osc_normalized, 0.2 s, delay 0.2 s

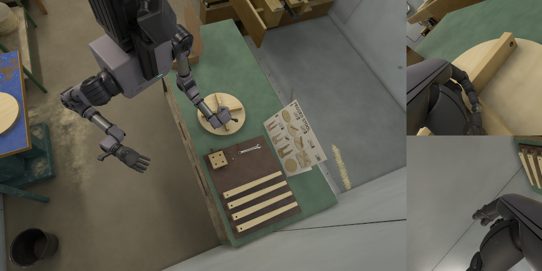R 310 -284 1374, 53 17 83, 81 18 -56, 96, tips 15 -12 123, 26 105 124, 5 106 125, -16 106 122, -40 102 103. L 287 390 927, 0 0 -100, 66 -75 0, 4, tips 16 -31 108, 22 -56 110, 5 -43 74, -11 -40 66, -27 -38 59. Base. Camera 717 -311 2409, -26 31 -92, 67 74 5

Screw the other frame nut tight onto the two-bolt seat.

[0.000, 0.000, 0.000, 0.000, 0.000, 0.000, -1.00, 0.000, 0.000, 0.000, 0.000, 0.000, 0.000, 0.000, 0.000, 0.000, 0.000, 0.000, 0.000, 0.000, 0.000, 0.000, 0.004, 0.014, -0.001, -0.004, -0.001, -0.703, 1.00, 0.000, 0.000, 0.000, 0.000, 0.006, 0.000, 0.000, 0.000, -0.015, 0.000, 0.000, -0.014, 0.000, 0.000, -0.009, 0.000, 0.000, 0.000]
